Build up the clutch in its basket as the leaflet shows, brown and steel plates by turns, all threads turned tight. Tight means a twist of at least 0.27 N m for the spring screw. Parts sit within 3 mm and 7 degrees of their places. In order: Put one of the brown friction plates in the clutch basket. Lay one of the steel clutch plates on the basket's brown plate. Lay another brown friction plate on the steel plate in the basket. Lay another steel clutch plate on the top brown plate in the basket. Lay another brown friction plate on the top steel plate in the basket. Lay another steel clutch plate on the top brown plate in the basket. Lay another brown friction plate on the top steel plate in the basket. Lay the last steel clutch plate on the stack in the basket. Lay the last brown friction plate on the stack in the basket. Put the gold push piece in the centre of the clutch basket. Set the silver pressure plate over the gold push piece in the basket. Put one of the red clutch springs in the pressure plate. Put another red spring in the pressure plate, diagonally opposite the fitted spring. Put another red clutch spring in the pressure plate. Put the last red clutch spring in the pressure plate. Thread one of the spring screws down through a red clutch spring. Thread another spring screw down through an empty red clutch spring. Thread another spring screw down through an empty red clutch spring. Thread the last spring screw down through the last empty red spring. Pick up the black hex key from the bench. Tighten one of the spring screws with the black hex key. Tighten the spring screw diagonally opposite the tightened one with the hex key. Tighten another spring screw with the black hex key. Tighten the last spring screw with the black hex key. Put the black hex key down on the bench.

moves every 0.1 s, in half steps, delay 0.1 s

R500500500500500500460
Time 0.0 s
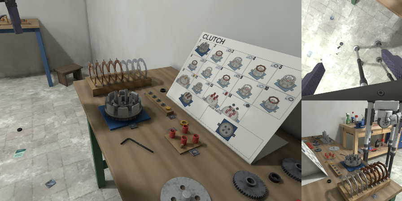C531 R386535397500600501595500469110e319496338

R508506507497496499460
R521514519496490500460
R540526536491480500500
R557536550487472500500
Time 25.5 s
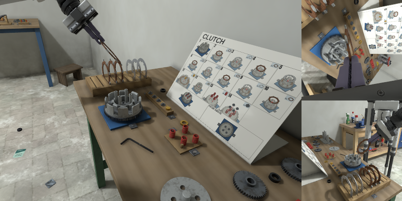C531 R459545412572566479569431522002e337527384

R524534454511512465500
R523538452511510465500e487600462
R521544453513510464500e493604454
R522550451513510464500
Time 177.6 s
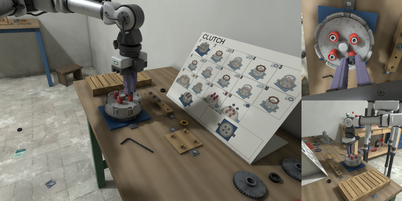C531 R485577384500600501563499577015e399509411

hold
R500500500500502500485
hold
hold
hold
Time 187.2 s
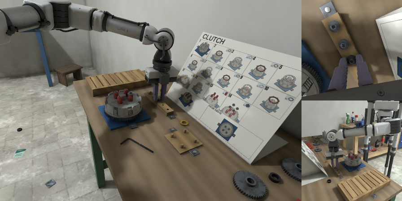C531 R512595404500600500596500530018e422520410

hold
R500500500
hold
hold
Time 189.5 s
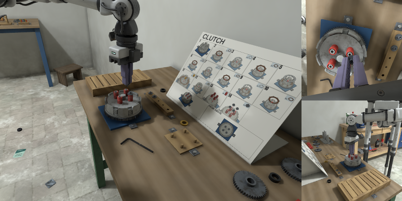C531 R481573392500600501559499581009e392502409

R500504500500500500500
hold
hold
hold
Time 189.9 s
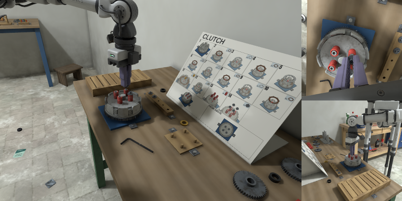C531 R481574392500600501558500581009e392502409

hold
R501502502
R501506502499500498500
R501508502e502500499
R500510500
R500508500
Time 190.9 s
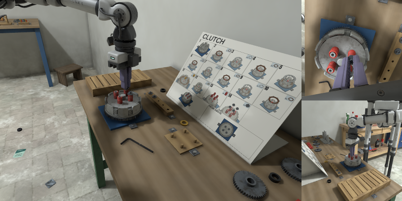C531 R481576392501600500558499581008e392503409

hold
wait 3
R500500500500544500500
R500500500500590500500e502518504
R500500500500616500500
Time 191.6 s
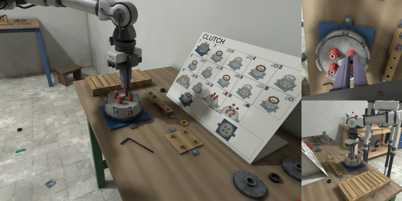C531 R481576392501600500579499562008e391505409

R500500500500616500500e497516504
R500500500500618500500
R500500500500618500500e499516503
R500500500500618500500
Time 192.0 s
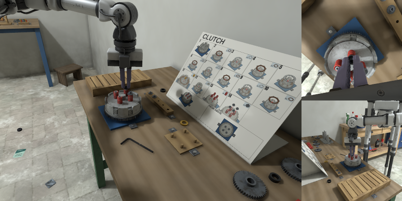C531 R481576392501600500599499486008e391509410

R500500500500618500500e499514503
R500500500500618500500
R500500500500618500500e501512502
R500500500500618500500
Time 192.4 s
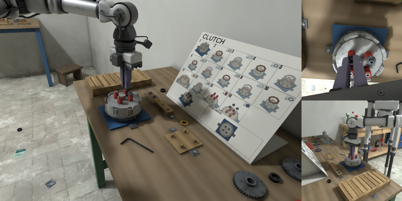C531 R481576392501600500558500418008e391512411

R500500500500618500500e496510502
R500502500499618498500
R500502500499618498500e498512501
R500502500500618500500
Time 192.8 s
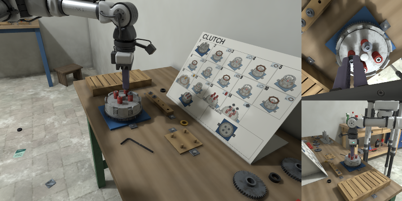C531 R481576392501600500480500402008e391515411

R500502500502618499500e498508501
R501502502500618500500
R501502502500618500500e503510501
R501502502500618500500
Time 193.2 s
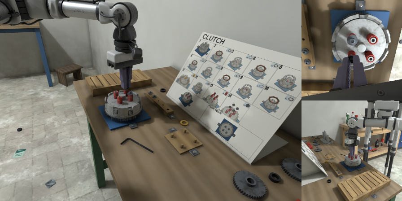C531 R481576392500600500415500447008e391517411

R501502502501616497500e500510500
R501502502499616498500
R501502502500618500500e503506501
R501502502500618500500
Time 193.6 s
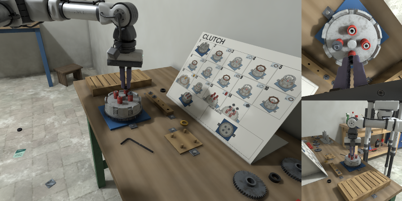C531 R481576392500600499403500524008e391519411

R501502502501618497500e502504499
R501502502499618498500
R501502502500618500500e498504501
R501502502502618499500
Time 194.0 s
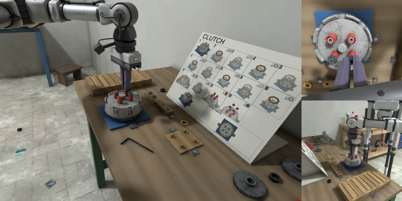C531 R481576392500600500451500587008e392521412

R501502502501610497500e502506499
R503502501499572498500
R503502501500532500500
hold
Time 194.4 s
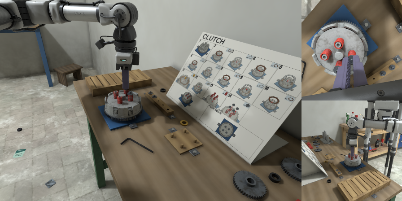C531 R481576392500600500502500600008e392521412

hold
R500500500
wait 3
R500500500500500500510
R500500500500500500507
hold
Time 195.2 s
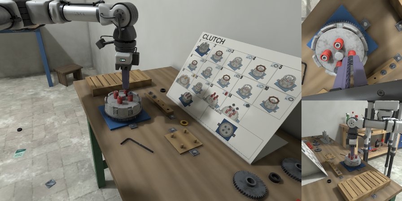C531 R481576392500600500502500600008e391521412

hold
R500500500500498500500
R502500499500462500500
R503502501500418500500
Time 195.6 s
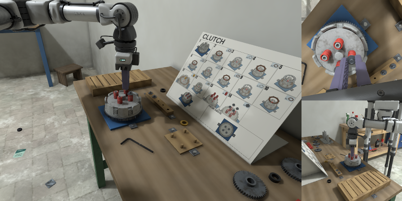C531 R481576392500600500500500600015e392521412

R501502502500390500500e500496500
R500500500500384500500
R500500500500382500500e497486499
R500502500500380500500
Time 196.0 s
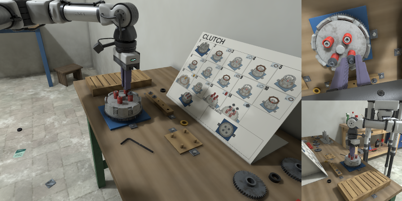C531 R481576392500600500433500574015e392521412

R500500500500380500500
R500498500500382500500e496490500
R500500500500382500500
R500500500500382500500e497486499
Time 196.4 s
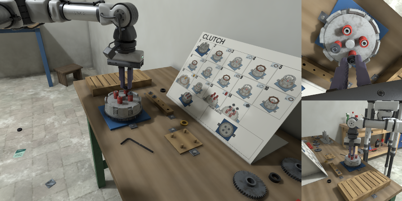C531 R481576392501600500400501502015e391519411

R500500500500382500500
R500500500500382500500
R500500500498380501500e502490499
R500500500498382501500
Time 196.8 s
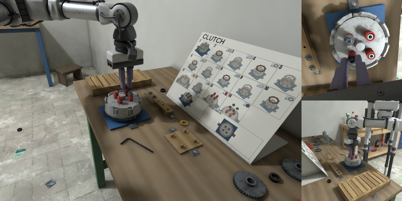C531 R481577392501600500430501428015e391517411

R500498500500382500500
R500500500500382500500e497490499
R500500500500380500500
R500500500500380500500e499482498
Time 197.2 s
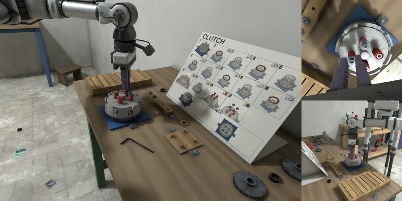C531 R481576392501600500504500400015e391515411

R500500500500382500500
R500500500500382500500e505482497
R500500500498382501500
R500500500498382501500e505482497
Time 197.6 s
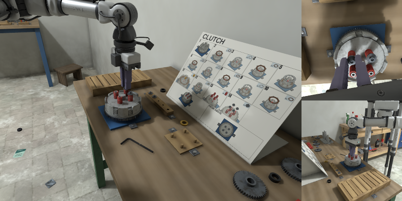C531 R481576392501600501576499435015e391512411

R500500500500382500500
R500500500500382500500
R500500500500382500500e501484497
R500500500500380500500
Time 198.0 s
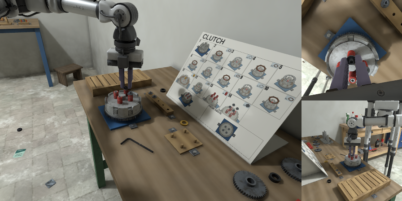C531 R481576392501600500599499510015e391509410

R500500500500380500500e503478496
R502500499500384500500
R500500500500418500500
R500500500500462500500
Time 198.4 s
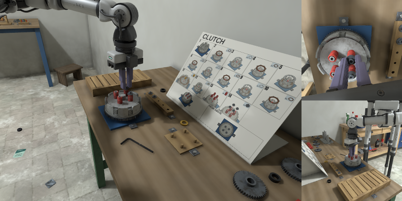C531 R481576392500600500562499579015e392506410

hold
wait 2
R500500500500500500485
hold
hold
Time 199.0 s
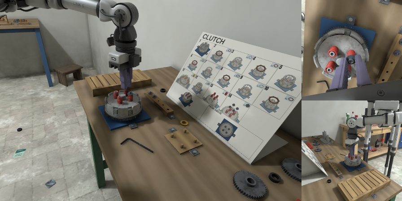C531 R481576392500600500555499584015e392506410

hold
hold
hold
R501500502500518500500
R501500502500560500500e498506501
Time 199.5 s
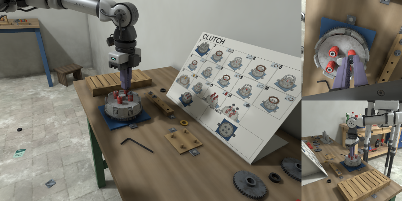C531 R481576392500600500555500583009e392506410

R501500502500598500500
R501500502501616497500e496516502
R501500502501618497500
R501500502502620499500e495514503
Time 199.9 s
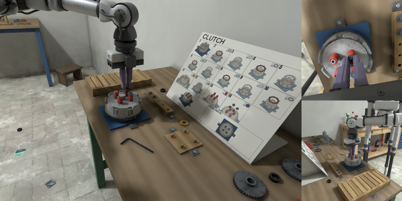C531 R481576392501600500594499533009e391509410

R501500502500620500500
R501500502500620500500e501514502
R502500504500620500500
R504500503502620499500e501510502
